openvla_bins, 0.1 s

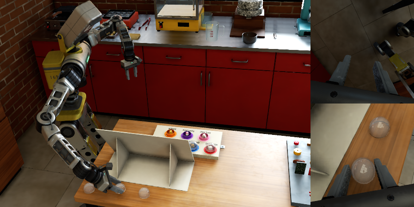R -162 374 1569, 68 47 56, 31 51 -80, 47. L -149 -173 2214, 7 83 55, -81 37 -46, 45. Base. Camera 2034, -7 -83 -55

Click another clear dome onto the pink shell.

134 115 118 128 128 128 85 128 128 128 128 128 128 104 128 128 128
